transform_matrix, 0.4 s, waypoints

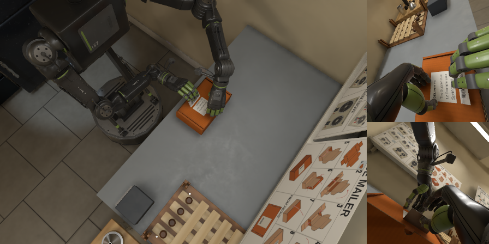R 482 129 918, 86 6 -50, 49 8 87, 22, tips 15 28 124, 21 66 125, 4 65 125, -13 66 122, -28 68 109. L 567 149 894, -9 8 -99, -53 84 11, 42, tips 15 -19 124, 21 -75 125, 4 -76 126, -12 -76 122, -27 -78 109. Base. Camera 744 -290 1982, -19 26 -95, 75 66 3
right matrix: -0.095 0.493 0.865 0.482 0.995 0.083 0.062 0.129 -0.041 0.866 -0.498 0.918; gripper: 0.022; thumb: 0.015 0.028 0.124; index: 0.021 0.066 0.125; middle: 0.004 0.065 0.125; ring: -0.013 0.066 0.122; little: -0.028 0.068 0.109
left matrix: -0.841 -0.534 -0.092 0.567 -0.540 0.838 0.076 0.149 0.037 0.114 -0.993 0.894; gripper: 0.042; thumb: 0.015 -0.019 0.124; index: 0.021 -0.075 0.125; middle: 0.004 -0.076 0.126; ring: -0.012 -0.076 0.122; little: -0.027 -0.078 0.109
base: 0.000 0.000 0.000

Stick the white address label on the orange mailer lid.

right matrix: -0.090 0.496 0.864 0.482 0.995 0.086 0.055 0.129 -0.047 0.864 -0.501 0.918; gripper: 0.024; thumb: 0.014 0.027 0.124; index: 0.021 0.065 0.125
left matrix: -0.840 -0.526 -0.132 0.561 -0.539 0.836 0.103 0.157 0.056 0.158 -0.986 0.878; gripper: 0.044; thumb: 0.015 -0.018 0.124; middle: 0.004 -0.079 0.128
base: 0.000 -0.001 0.000
